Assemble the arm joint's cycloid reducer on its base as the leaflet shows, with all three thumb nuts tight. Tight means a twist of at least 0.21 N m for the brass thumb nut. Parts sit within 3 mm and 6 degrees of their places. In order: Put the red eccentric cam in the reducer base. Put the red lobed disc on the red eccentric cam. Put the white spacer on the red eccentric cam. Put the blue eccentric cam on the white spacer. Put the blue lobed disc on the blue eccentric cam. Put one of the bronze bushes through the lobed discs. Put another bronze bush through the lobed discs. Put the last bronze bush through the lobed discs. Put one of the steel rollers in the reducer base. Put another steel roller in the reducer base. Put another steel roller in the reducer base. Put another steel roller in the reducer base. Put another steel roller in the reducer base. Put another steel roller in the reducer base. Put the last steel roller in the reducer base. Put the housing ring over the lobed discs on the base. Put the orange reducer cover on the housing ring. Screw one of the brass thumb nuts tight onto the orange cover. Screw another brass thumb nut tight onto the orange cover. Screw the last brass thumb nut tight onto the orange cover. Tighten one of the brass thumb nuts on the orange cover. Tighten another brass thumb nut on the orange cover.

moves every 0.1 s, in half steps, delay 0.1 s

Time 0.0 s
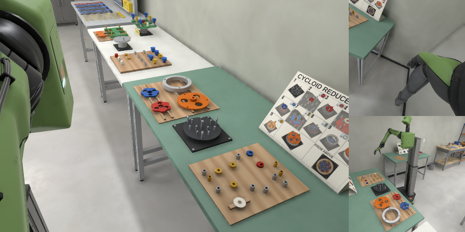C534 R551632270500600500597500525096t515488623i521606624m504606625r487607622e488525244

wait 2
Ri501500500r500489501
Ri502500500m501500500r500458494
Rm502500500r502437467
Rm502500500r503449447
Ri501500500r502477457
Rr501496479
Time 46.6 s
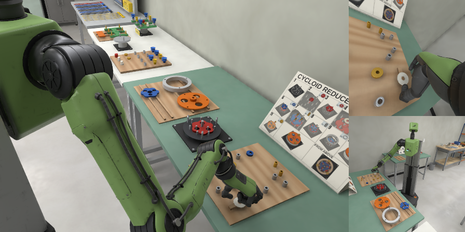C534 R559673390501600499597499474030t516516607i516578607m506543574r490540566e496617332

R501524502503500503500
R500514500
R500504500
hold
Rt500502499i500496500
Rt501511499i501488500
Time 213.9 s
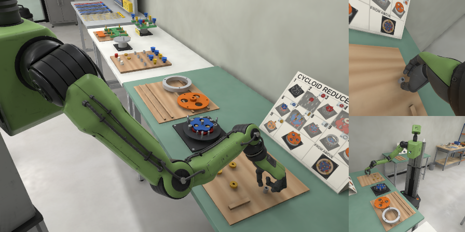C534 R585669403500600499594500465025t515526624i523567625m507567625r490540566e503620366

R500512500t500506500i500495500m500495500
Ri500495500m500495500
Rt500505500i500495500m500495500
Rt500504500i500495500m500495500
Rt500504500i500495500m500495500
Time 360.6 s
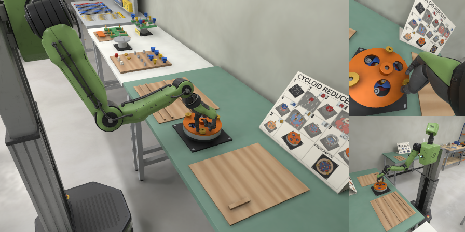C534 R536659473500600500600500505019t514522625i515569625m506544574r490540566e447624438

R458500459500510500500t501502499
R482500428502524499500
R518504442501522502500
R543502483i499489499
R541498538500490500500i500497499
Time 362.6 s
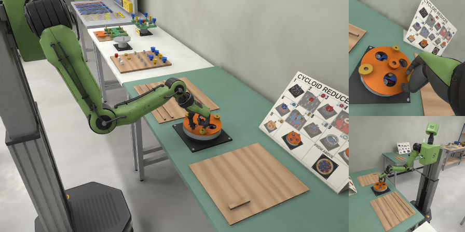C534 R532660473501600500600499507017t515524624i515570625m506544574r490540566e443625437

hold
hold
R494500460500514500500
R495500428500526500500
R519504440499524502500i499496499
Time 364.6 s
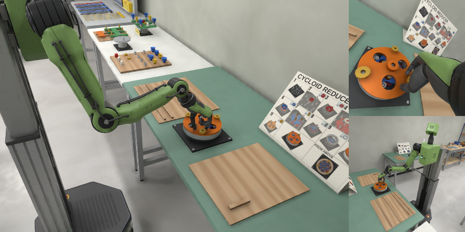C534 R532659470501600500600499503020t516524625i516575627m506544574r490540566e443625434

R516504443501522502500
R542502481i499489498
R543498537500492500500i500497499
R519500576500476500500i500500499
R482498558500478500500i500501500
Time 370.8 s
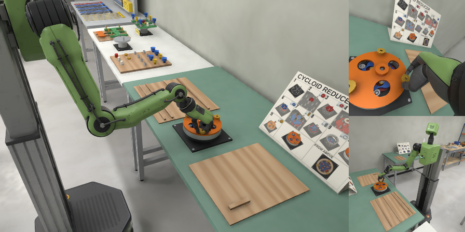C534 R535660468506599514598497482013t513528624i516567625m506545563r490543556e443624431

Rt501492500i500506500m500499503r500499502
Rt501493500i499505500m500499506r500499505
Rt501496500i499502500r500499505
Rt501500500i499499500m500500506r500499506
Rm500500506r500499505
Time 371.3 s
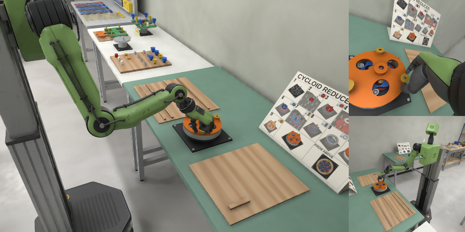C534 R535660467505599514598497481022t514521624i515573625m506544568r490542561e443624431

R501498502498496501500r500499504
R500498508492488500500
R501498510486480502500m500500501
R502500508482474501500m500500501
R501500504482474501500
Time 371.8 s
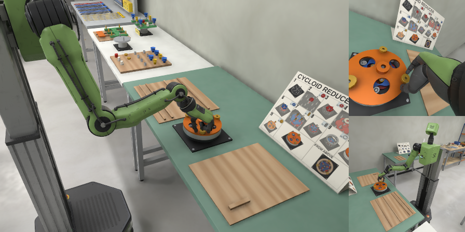C534 R535660468504600507600497492021t515522624i515572625m506544573r490541566e444624433

R499500502485480500500
R499500502492488500500
hold
hold
R500498500500500500500t501504500i500496500
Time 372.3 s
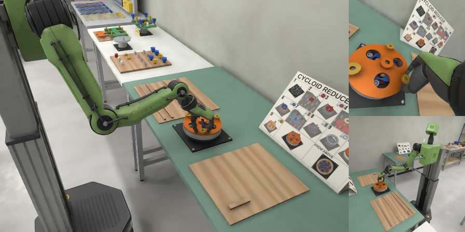C534 R535660469503600498600497505021t515522624i515572625m506544574r490541566e445624434

Rt501505500i500495500
Rt500505500i500495500
R500500500t500504500i500495500
Rt500504500i500495500
Rt500504500i499500500
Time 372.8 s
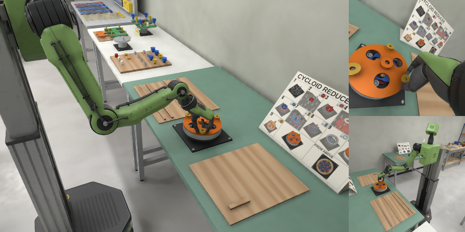C534 R535660469503600498600497505012t515528625i515567626m506544574r490541566e445624434

Rt500508498i501491497
Rt502524491i504475490m500500497r500500498
Rt504538482i507461481r500500497
Rt505540479i508459478m500500497
Rt505540479m500500497r500500497
Rt505540480m500500497r500500497
Rm500500497
R502500499506508500500i508459478m500500497r500500497
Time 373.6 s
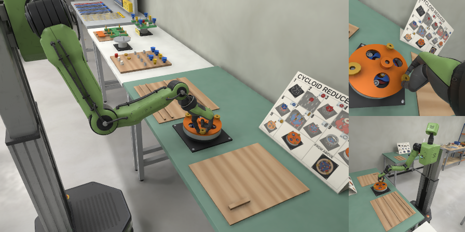C534 R535660468503600498600497505009t516530624i516565625m507544569r490541561e445624434

R501500498512516498500
R501500496516522499500m500500497r500501497
R500500494518526499500
R500500492520526498500m500500497
R499502490520526498500m500501498r500501499
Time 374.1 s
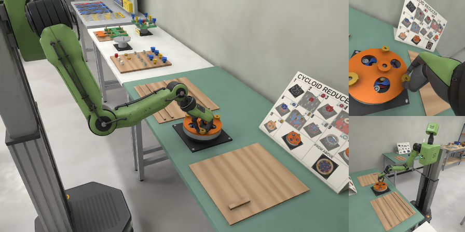C534 R535660469505599511599497487009t512530624i516565625m507544565r490541557e443625432

R497502490520522496500
R497502490516518497500
R499502490508512500500t512539480r499501499
R499502490502504499500
hold
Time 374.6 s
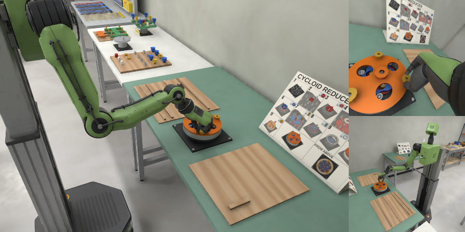C534 R535660469510597523596497472009t509531623i516565625m507545563r490543556e441625429

hold
Rt514539480
hold
hold
Rt507522493i503477492
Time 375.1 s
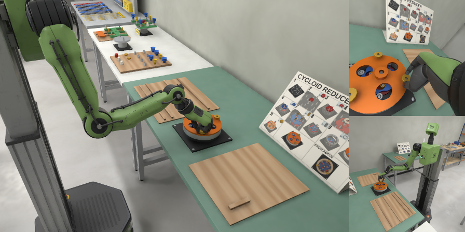C534 R535660468510597523596497472009t511531623i516565625m507545563r489543555e441625429

Rt499500500i500499500
Rt499499500i499502500
Rt499498500i499503500
Rt499497499i499503499
Rt501492500i500506500m500499503r500499503
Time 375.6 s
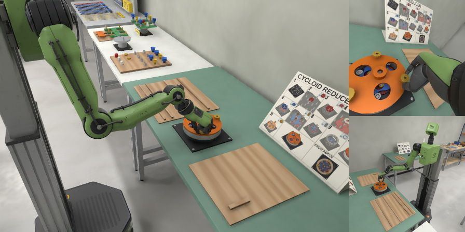C534 R535660467510597523596497471014t511527624i516569625m507545563r489543555e441625429

Rt502493500i499504500m500499506r500499505
Rt503496500i499501500m500498507r501499505
R500490500t503499501m500499507r501499505
R498470501499502498500m500500505r500499505
R495460516497492497500t502499500i500502500r500499504
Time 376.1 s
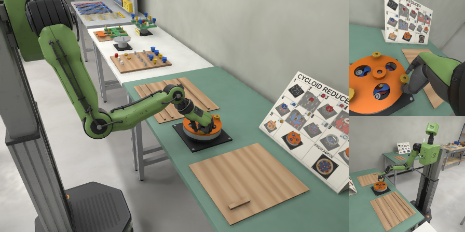C534 R535657467511597522596496471021t514521624i515572625m507543572r490541563e441624428

R483462541489476499500t501499500m500501502r500499503
R473472569484460501500
R464488593480446502500
R460502600478440503500
R460508596478440503500
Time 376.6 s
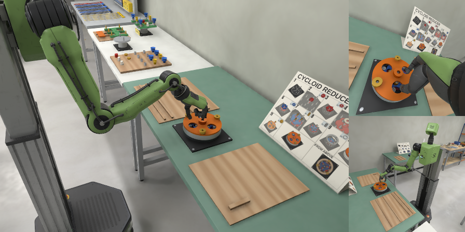C534 R527652486504599510599495511024t515520624i515574625m507544574r490540566e440627443

R467516577482450503500
R477520555490466501500
R487516531494480502500
R493508512
hold
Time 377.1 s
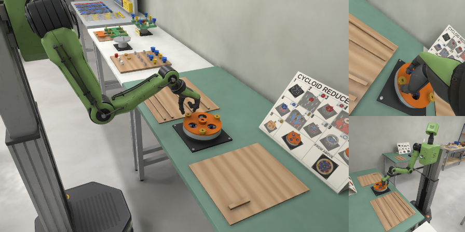C534 R522656498501600500592500539024t515520624i515574625m507544574r490540566e438627454

hold
hold
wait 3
R498502501494490495500
R497504503489482493500
R497508503486476490500
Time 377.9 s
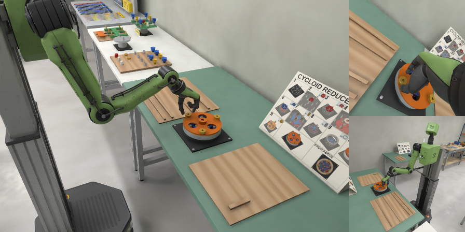C534 R521656498503600497589499545024t515520624i515574625m507544574r490540566e437628455

R497512503484472488500
R496518501486476490500
R498520501491482490500
hold
R500504500
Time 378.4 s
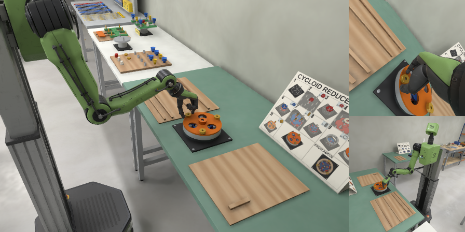C534 R521660498514598488579497561024t515520624i515574625m507544574r490540566e434628455

R500500500500500500500
Rt500505500i500496500
hold
Rt500505500i500496500
Rt500504500i500496500
Rt500504500i500496500
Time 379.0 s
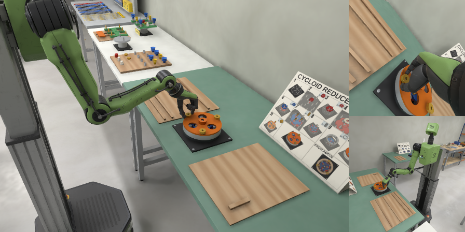C534 R521660498514598488579497561016t515525624i515570625m507544574r490540566e434628455

Rt500504500i500496500
Rt500501500i500496500
Rt500507498i500494498
Rt502523492i503478492m500500497r500500498
Rt504538483i506465483r500500497
Rt505541479i507461479m500500497
Rm500500497r500500497
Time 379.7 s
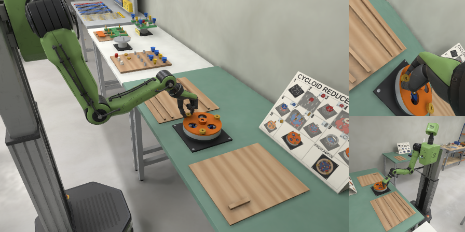C534 R521660498514598488579497561010t515530624i516565625m507544572r490540563e434628455

R501500502501502502500i507461479m500500497r500500497
R502500501506510505500t505540480m500500497
R504498499511516507500m500500497r500500497
R503498497513522509500
R505500494515524508500m500500497r500501497
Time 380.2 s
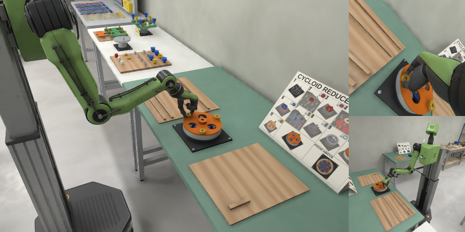C534 R521660498509599492584497554009t514530624i516565625m507544567r490540559e435628454

R505500494515526508500
R504500493515526508500t509540479m500500497
R506500492514526506500m500501498r500501499
R503500491514524506500
R503500491514520504500
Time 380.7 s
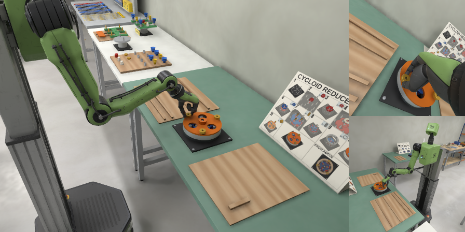C534 R521660498501600505595497532009t513530624i516565625m507545563r490542557e435628452

R504500493509514501500r500501499
hold
hold
hold
Rt511540479
hold
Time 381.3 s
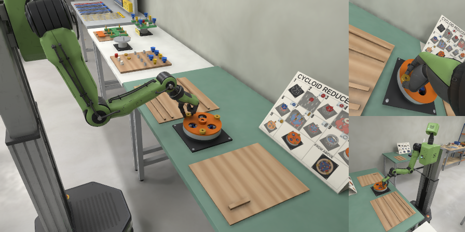C534 R521660498501599511597497525009t513530624i516565625m507545563r490543556e434628451

hold
hold
hold
Rt504522492i502479492
Rt499500500i500499500
Rt500499500i500502500
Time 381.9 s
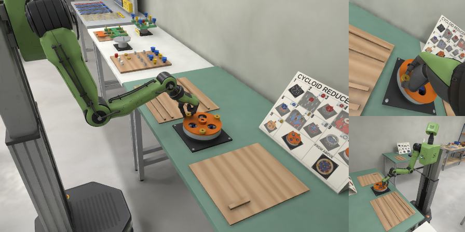C534 R522660497501599511597497525011t514529624i516565625m507545563r490543556e434628451

Rt500498500i501503500
Rt500498499i500504500
Rt500493499i500506500m500499503r500499502
Rt500494500i499505500m500499506r500499505
Rt501496501i499501500m500498507r500499505
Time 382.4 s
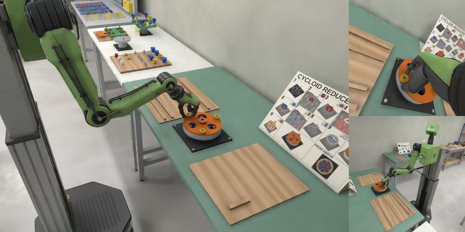C534 R522660497501599511597497524021t514522623i516573625m507544566r490542558e435628451

R499500502498498501500m499499507r500499505
R497500505496492499500r500499505
R499500509491484497500t500501500m500501503r500499505
R498500507488480495500
R499500502488480495500
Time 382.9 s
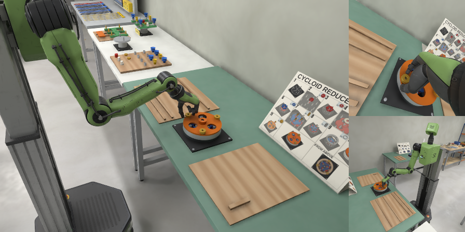C534 R521660498502600504594497534021t515521624i515572625m506544573r490540565e435628453

R499498502491484497500m500500501
R499498502493490498500
hold
R500500500
Rt500504500i500497500
Rt500505500
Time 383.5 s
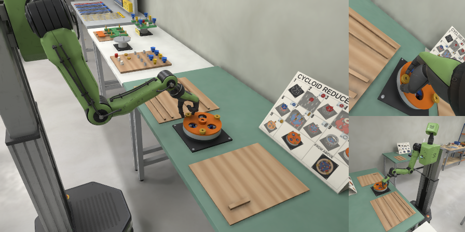C534 R521660498504600499591497542021t515522624i515572625m506543574r490540566e435628453

Ri500496500
Rt500504500i500497500
Rt500504500i500496500
Rt500504500
Rt500501500i499500500
Rt501516495i502485495m500500499r500500499
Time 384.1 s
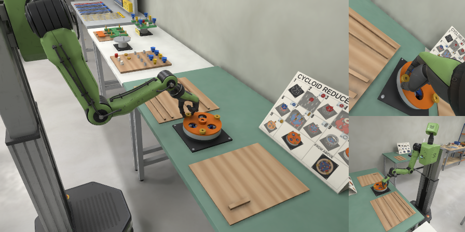C534 R521660498504600499591497542011t515528624i515567625m506543574r490540566e435628453

Rt503531487i505470487m500500497r500500497
Rt505541479i507460479
Ri507462480m500500497r500500497
Rt505540480i508461480m500500497r500500497
Rm500500497
R502500501505508503500m500500497r500500497
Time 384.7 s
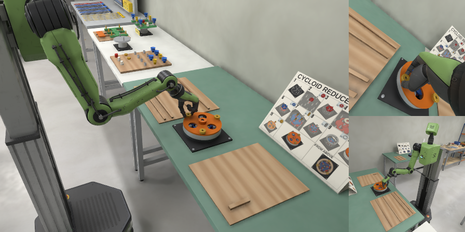C534 R521660498504600499591497542009t515531624i515566624m507544569r490541561e435628453

R502500499509516503500
R503500495514522504500m500500497r500501497
R503500495516526505500
R502500493518528505500m500500497r500501498
R503502491518526503500
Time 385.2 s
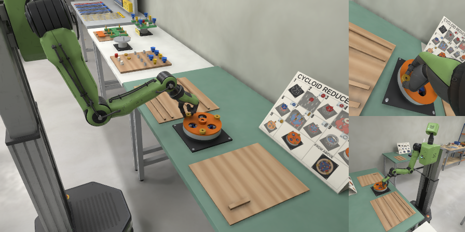C534 R521660498500599513597497523008t511531624i515566625m507544565r490542557e434628451

R503502491516524504500t510539480m500501498r500501499
R503502489513520502500
R503502491508512500500
hold
Rt513539480r500501499
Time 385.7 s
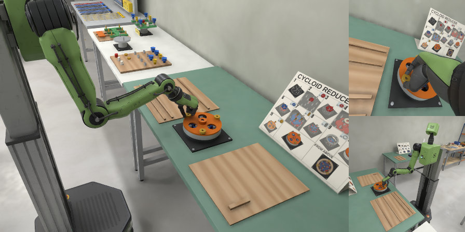C534 R521660498501597523600497509009t510531623i516566625m507545563r490543556e433629450

hold
hold
hold
hold
Rt507522493i503479493
Rt499500500i500499500
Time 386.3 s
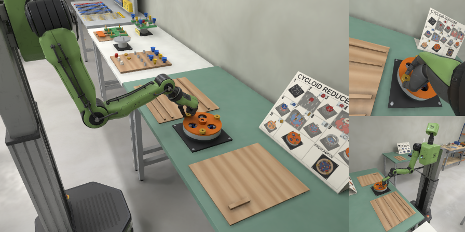C534 R521660498501597523600497509009t512531624i516566625m507545563r490543555e433629449

Rt500499500i500502500
Rt500498500i499503500
Rt500498500i500503500
Rt501492500i500505500m500499503r500499503
Rt502492500i499504500m500500506r500499505
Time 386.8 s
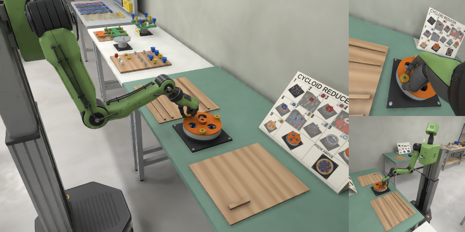C534 R522660497501597523600497509016t512526624i516570625m507544564r490543556e433629449

Rt503495500i499501500m500498507r500499505
R500490500t502500500m500500506r500499505
R498472501m500500505r500499505
R513462500498498499500t501501500r500499504
R537464499493496496500r500499503
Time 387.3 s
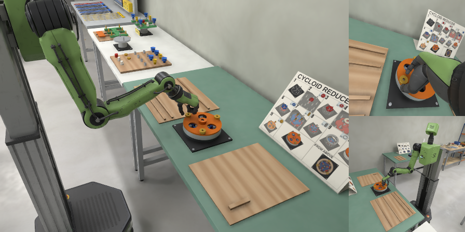C534 R523655497502598522599496509021t514522624i515571625m507544573r490541564e435628449

R566474498487492498500t501498500i500502500m499500501
R594490498479488500500t500498500
R604502497477488501500
R599508497480488502500
R579512497485490500500
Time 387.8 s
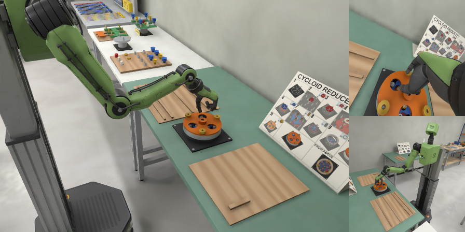C534 R546653496500600505598499520023t515520624i516573625m506544574r490541566e457619456

R551514497491492499500
R526514496496496499500
R511508496
hold
hold
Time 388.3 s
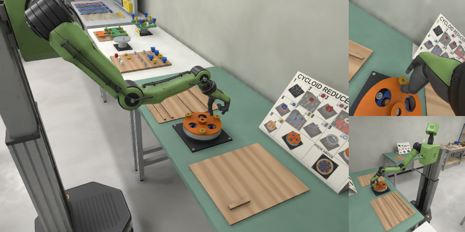C534 R554656495500600500597500523023t515520624i516573625m506544574r490541566e464614458

hold
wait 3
R498500501495490497500
R497502503489480493500
R495504504485474492500
R495504504483472491500
